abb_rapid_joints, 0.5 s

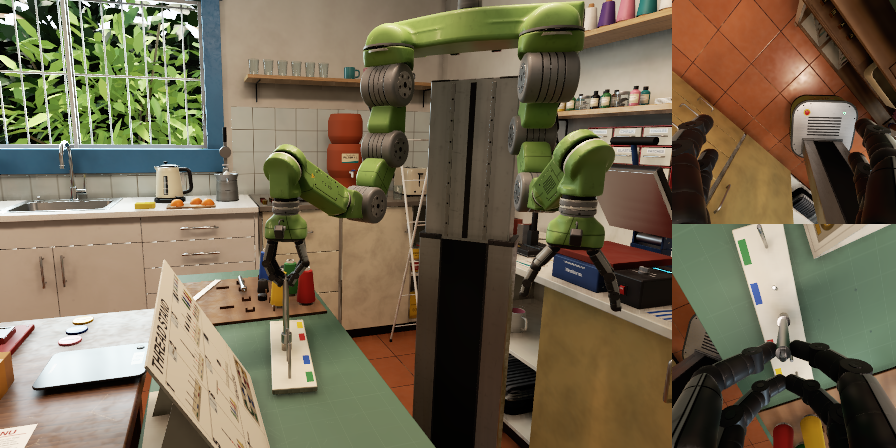R joints 12 2 18 98 107 163 159, 457 -276 176, 1 0 -100, 44 -90 0, 9, tips 18 -13 146, 18 12 146, -18 7 146, -18 -4 146. L joints 18 -39 65 89 65 -153 136, 358 287 207, 0 0 -100, 0 -100 0, 126, tips 18 74 147, 18 -74 147, -18 -74 147, -18 74 147. Torso joints 844. Base. Camera 1263 288 484, -86 -47 -18, -48 88 1
T_ROB_R: MoveAbsJ [11.8,1.8,18.2,98.2,106.9,162.9,159.2], vmax, fine, tool0;
T_ROB_R: g_MoveTo 9.0;
T_ROB_R: Set_thumb [17.6,-12.8,145.9];
T_ROB_R: Set_index [18.4,12.3,146.3];
T_ROB_R: Set_middle [-18.4,6.8,145.8];
T_ROB_R: Set_ring [-18.4,-4.3,146.0];
T_ROB_L: MoveAbsJ [18.0,-39.3,64.8,89.3,64.5,-153.2,136.5], vmax, fine, tool0;
T_ROB_L: g_MoveTo 126.1;
T_ROB_L: Set_thumb [18.4,74.0,146.6];
T_ROB_L: Set_index [18.4,-74.1,146.5];
T_ROB_L: Set_middle [-18.4,-74.1,146.5];
T_ROB_L: Set_ring [-18.4,74.1,146.5];
Set_torso [843.9];
Set_base [0.0,0.0,0.0];

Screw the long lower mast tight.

T_ROB_R: MoveAbsJ [12.6,0.5,23.2,93.2,110.5,159.1,133.8], vmax, fine, tool0;
T_ROB_R: g_MoveTo 14.7;
T_ROB_R: Set_thumb [17.7,-16.0,146.4];
T_ROB_R: Set_index [18.4,15.6,146.6];
T_ROB_R: Set_middle [-18.4,10.2,146.3];
T_ROB_R: Set_ring [-18.4,-7.5,146.6];
Set_base [0.0,-0.1,0.0];
